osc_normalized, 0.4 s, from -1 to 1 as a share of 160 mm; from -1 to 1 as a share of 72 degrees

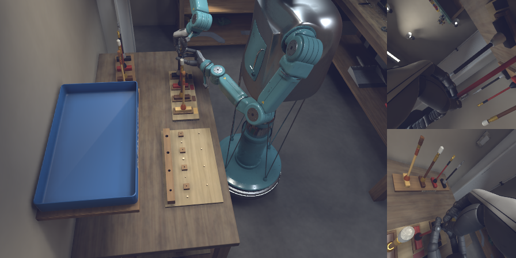R 435 -119 244, 0 1 -100, 64 -77 -1, 0, tips 16 39 124, 23 50 124, 7 59 125. L 438 -140 203, 96 -26 0, 26 96 -11, 0, tips 11 -26 125, 20 -39 111, 5 -41 111. Base. Camera 536 1050 1104, -10 -63 -77, -99 11 4

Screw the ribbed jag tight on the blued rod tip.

[-0.001, 0.004, 0.002, 0.000, -0.004, -0.281, 1.00, 0.000, 0.000, 0.000, 0.000, 0.000, 0.000, -0.003, -0.006, -0.002, 0.000, 0.000, 0.000, 0.000, 0.000, 0.000, 0.99, 0.000, 0.000, 0.000, 0.000, 0.000, 0.000, 0.000, 0.000, 0.000, 0.000, 0.000, 0.000]
